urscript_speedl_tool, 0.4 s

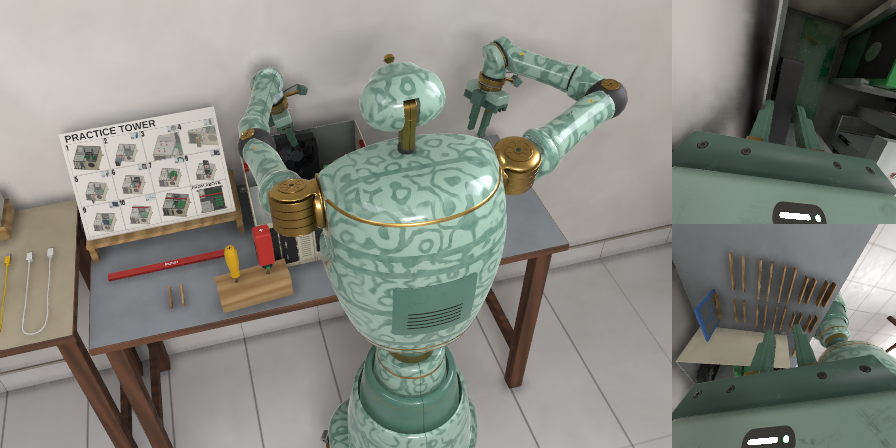R 311 1175 1524, -21 96 -17, 63 0 -78, 25. L -203 1286 1660, 24 97 6, 23 0 -97, 29. Base. Camera 2238, -4 70 71, 100 6 0

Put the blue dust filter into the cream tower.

speedl(in_tool([-0.009, -0.063, 0.032, -0.19, 0.02, -0.70]), a=5) # right
rq_move(196) # right
speedl(in_tool([0.015, 0.055, -0.112, 0.00, 0.00, 0.00]), a=5) # left
rq_move(190) # left
set_base([0.000, 0.000, 0.000])
